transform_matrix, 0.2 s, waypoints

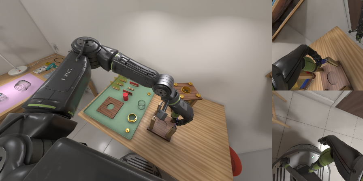R -63 -312 445, 37 52 -77, -38 -67 -64, 96, tips 15 -12 123, 21 106 124, 4 106 125, -13 107 122, -28 104 102. L 329 -103 1004, 3 -3 -100, 5 100 -3, 0, tips 15 -39 124, 25 -51 125, 7 -53 125, -10 -43 56, -22 -42 51. Base. Head 19 48. Camera 94 24 1425, 63 22 -74, 32 -95 0
right matrix: 0.849 -0.375 0.373 -0.063 -0.526 -0.672 0.522 -0.312 0.055 -0.639 -0.767 0.445; gripper: 0.096; thumb: 0.015 -0.012 0.123; index: 0.021 0.106 0.124; middle: 0.004 0.106 0.125; ring: -0.013 0.107 0.122; little: -0.028 0.104 0.102
left matrix: -0.998 0.053 0.029 0.329 0.052 0.998 -0.033 -0.103 -0.031 -0.032 -0.999 1.004; gripper: 0.000; thumb: 0.015 -0.039 0.124; index: 0.025 -0.051 0.125; middle: 0.007 -0.053 0.125; ring: -0.010 -0.043 0.056; little: -0.022 -0.042 0.051
base: 0.000 0.000 0.000
head: 0.329 0.837

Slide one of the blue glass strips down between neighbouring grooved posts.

right matrix: 0.849 -0.374 0.373 -0.063 -0.525 -0.673 0.521 -0.312 0.056 -0.638 -0.768 0.445
left matrix: -0.998 0.052 0.028 0.328 0.051 0.998 -0.033 -0.104 -0.029 -0.032 -0.999 0.978; thumb: 0.019 -0.054 0.118; index: 0.022 -0.044 0.122; middle: 0.006 -0.045 0.121; ring: -0.011 -0.042 0.056; little: -0.021 -0.042 0.051
